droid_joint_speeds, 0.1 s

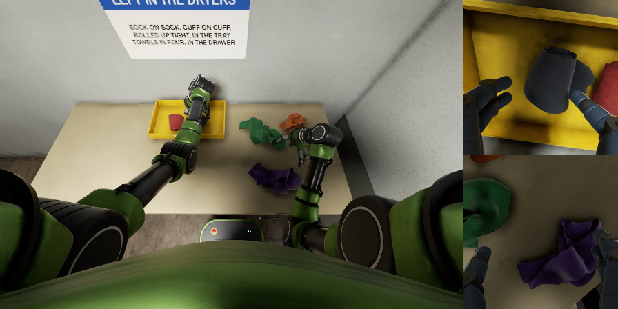R joints 16 -1 122 31 -94 136, 466 -275 942, 0 0 -100, -79 -61 0, 126, tips 0 -75 145, 12 74 147, -12 74 146. L joints -9 39 58 -38 -98 -82, 704 180 906, 10 -5 -99, -2 100 -5, 75, tips 0 47 146, 12 -45 147, -12 -45 147. Torso joints 657. Base. Head 0 63. Camera 98 -1 1642, 45 0 -89, 0 -100 0

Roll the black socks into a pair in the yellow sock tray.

[0.00, 0.00, 0.00, 0.00, 0.00, 0.00, 0.00, 0.000, 0.000, 0.000, 0.000, 0.000, 0.000, 0.000, 0.000, 0.000, 0.00, 0.01, -0.03, 0.00, 0.01, 0.02, 0.40, 0.000, 0.000, 0.000, 0.000, 0.000, 0.000, 0.000, 0.000, 0.000, 0.001, 0.000, 0.000, 0.00, 0.00, 0.00]
